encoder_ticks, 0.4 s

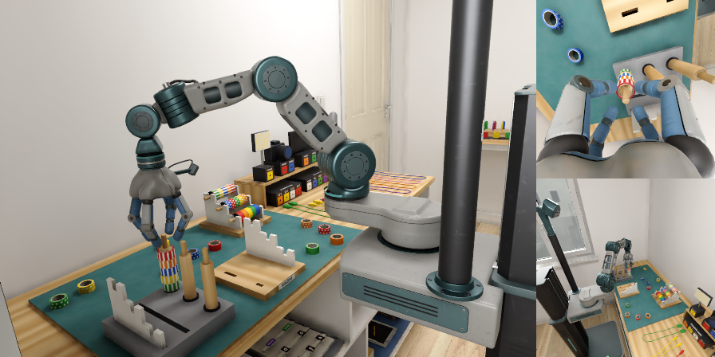R joints 0 -50 32 78 0 70 -71, 517 341 968, 0 0 -100, -51 86 0, 46, tips 0 -33 157, 33 0 157, 0 32 157, -32 0 157. Torso joints 578. Base. Camera -181 799 1294, 61 -75 -26, -78 -62 -7
2051,1481,2409,2939,2047,2848,1244,46,0,-33,157,33,0,157,0,32,157,-32,0,157,578,0,0,2048

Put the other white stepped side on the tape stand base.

1988,1452,2389,2915,2239,2849,1097,47,0,-33,157,33,0,157,0,32,157,-33,0,157,578,0,0,2048
